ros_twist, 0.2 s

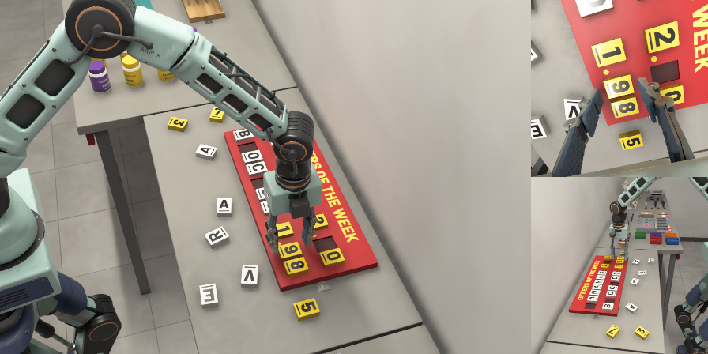R 542 -149 64, 1 -1 -100, 99 -13 1, 56. Base. Camera 208 -770 1007, 28 62 -73, 91 -41 0

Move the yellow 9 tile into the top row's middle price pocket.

twist: {linear: {x: 0.000, y: 0.000, z: -0.013}, angular: {x: 0.00, y: 0.00, z: 0.00}}
gripper: {position: 0.056}
cmd_vel: {linear: {x: 0.000, y: 0.000}, angular: {z: 0.00}}
